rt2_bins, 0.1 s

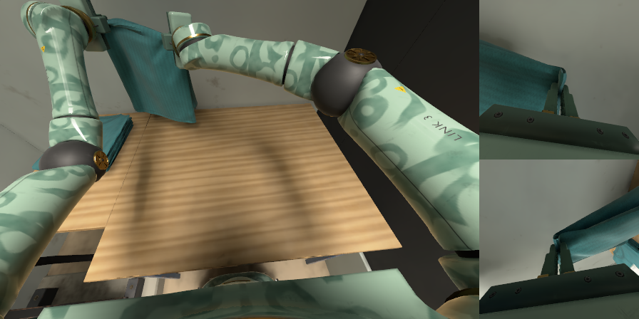R 730 136 418, 90 42 -14, -19 8 -98, 7. L 806 348 442, 99 6 -14, 15 -5 99, 8. Base. Head -5 52. Camera 149 -6 566, 61 -5 -79, -9 -100 0

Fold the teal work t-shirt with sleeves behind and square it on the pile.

0 128 128 128 128 128 128 240 128 128 127 128 128 128 240 128 128 128 128 128
